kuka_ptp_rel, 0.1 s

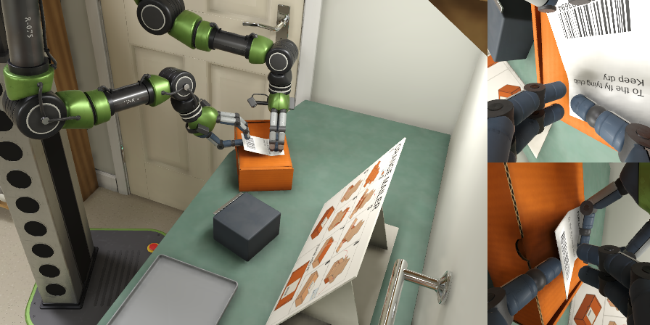R joints -38 -15 101 -13 -69 38, 463 -39 109, 88 5 -47, 47 2 88, 14, tips 0 -15 145, 12 16 146, -12 16 146. L joints -19 22 62 4 -83 -76, 556 -53 94, -6 -69 -72, 7 72 -69, 4, tips 0 10 145, 12 -11 147, -12 -11 147. Torso joints 745. Base. Camera 437 -1145 908, 2 78 -62, 100 -1 2

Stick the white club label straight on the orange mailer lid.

R: PTP_REL {A1 -0.04, A2 -0.03, A3 0.01, A4 -0.01, A5 0.01, A6 0.05}
R: GRIP(12.6)
L: GRIP(39.2)
